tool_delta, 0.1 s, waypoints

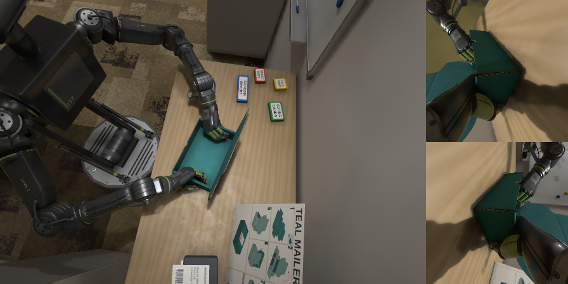R -21 860 167, 66 68 -30, 40 1 92, 3, tips 17 43 123, 20 61 124, 4 61 125, -12 62 121, -27 61 109. L 73 865 384, 67 69 -27, 38 -2 92, 3, tips 15 -34 124, 22 -52 124, 4 -53 124, -12 -53 121, -27 -53 109. Base. Camera 1689, 4 93 37, 100 -4 0

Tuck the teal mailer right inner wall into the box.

R500498503500499501497t504536478i500484493m500489495r501496499l500499499 L499498501501499500497t501478491i499510495m500505497r500502499l500501500 B500500500
